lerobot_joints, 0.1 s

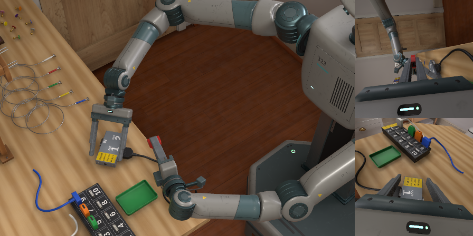R joints 70 63 -81 87 -81 37 -24, 745 -391 44, 56 44 -70, 62 -78 0, 88. L joints 53 -9 -36 54 -76 76 -163, 626 -269 140, -32 -94 -11, -1 12 -99, 14. Torso joints 596. Camera 1209 586 1614, -38 -48 -79, -78 63 -1
{"right_j1.pos": 69.7, "right_j2.pos": 63.1, "right_j3.pos": -81.0, "right_j4.pos": 86.9, "right_j5.pos": -81.4, "right_j6.pos": 36.6, "right_j7.pos": -24.5, "right_grip.pos": 69, "left_j1.pos": 53.2, "left_j2.pos": -8.6, "left_j3.pos": -36.1, "left_j4.pos": 53.7, "left_j5.pos": -75.9, "left_j6.pos": 76.0, "left_j7.pos": -162.9, "left_grip.pos": 11, "t1.pos": 596.4}

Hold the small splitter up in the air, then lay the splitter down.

{"right_j1.pos": 69.1, "right_j2.pos": 62.0, "right_j3.pos": -82.8, "right_j4.pos": 85.3, "right_j5.pos": -80.0, "right_j6.pos": 34.3, "right_j7.pos": -26.5, "right_grip.pos": 69, "left_j1.pos": 53.3, "left_j2.pos": -8.6, "left_j3.pos": -36.1, "left_j4.pos": 53.8, "left_j5.pos": -75.9, "left_j6.pos": 76.0, "left_j7.pos": -162.8, "left_grip.pos": 0, "t1.pos": 595.6}
